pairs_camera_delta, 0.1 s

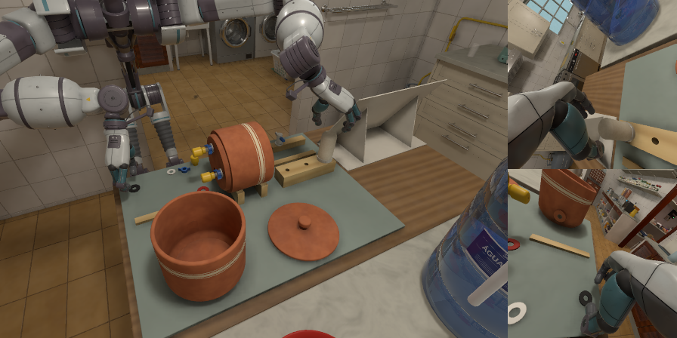R -393 40 889, -2 77 64, 6 64 -77, 29, tips 24 24 134, 24 92 135, 9 55 92. L 249 -145 888, 11 47 88, -95 -22 24, 64, tips 21 -16 153, 30 -100 154, 5 -101 155. Base. Camera 656, 2 -77 -64

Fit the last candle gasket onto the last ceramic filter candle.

R: position x=+0 y=+5 z=+3 grip=+1 thumb thumb_x=+0 thumb_y=+0 thumb_z=+1 index index_x=+0 index_y=+0 index_z=+0 middle middle_x=+0 middle_y=+0 middle_z=-1 | L: position x=+0 y=+0 z=+0 grip=-1 thumb thumb_x=+0 thumb_y=+0 thumb_z=+0 index index_x=+0 index_y=+0 index_z=+0 middle middle_x=+0 middle_y=+0 middle_z=-1 | base forward=+0 left=+0 turn_left=+0.0
